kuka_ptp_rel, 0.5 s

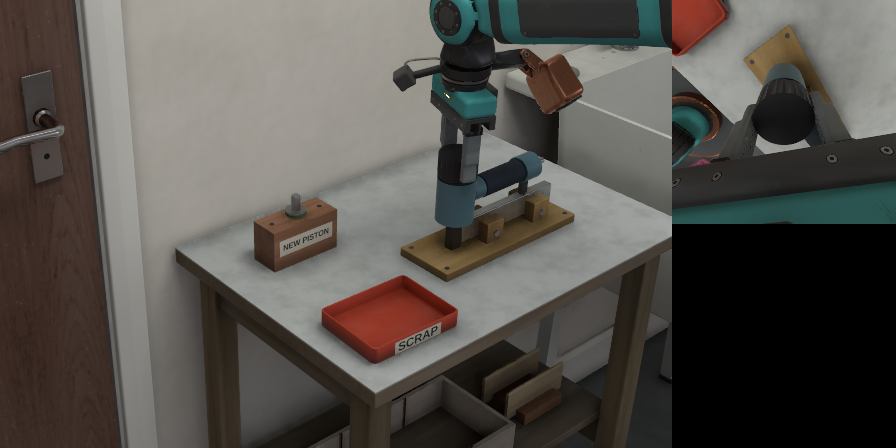R joints -10 -5 110 0 75 112, 589 96 152, 0 0 -100, 98 -21 0, 55. Camera -515 994 854, 74 -46 -49, -53 -85 1

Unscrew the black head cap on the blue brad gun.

PTP_REL {A1 -0.04, A2 0.01, A3 -0.16, A4 -0.11, A5 0.28, A6 -59.35}
GRIP(44.9)
